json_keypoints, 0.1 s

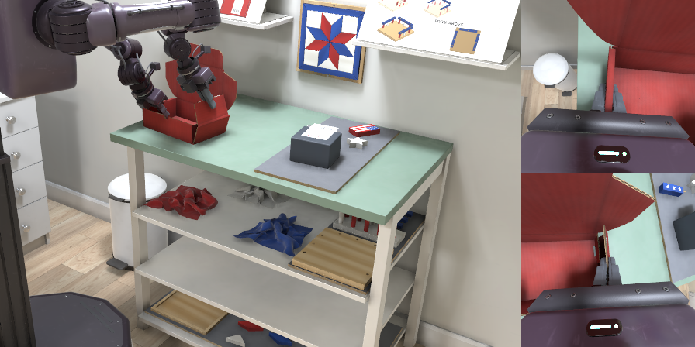R 567 -104 113, 45 -20 -87, 12 -95 28, 2. L 547 121 25, 62 8 -78, 13 -99 0, 9. Base. Camera -592 -1503 730, 64 64 -42, 72 -69 4
{"right": {"points": [512.8, -80.0, 217.7, 565.4, -93.4, 110.1, 568.0, -114.6, 116.4]}, "left": {"points": [473.2, 111.7, 118.6, 549.4, 106.8, 24.8, 545.5, 135.9, 24.7]}, "base": [0.0, 0.0, 0.000]}

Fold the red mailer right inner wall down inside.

{"right": {"points": [515.3, -98.4, 204.0, 568.8, -114.8, 97.3, 571.2, -133.7, 103.3]}, "left": {"points": [472.9, 111.9, 115.4, 549.5, 107.7, 22.1, 545.9, 135.1, 22.0]}}
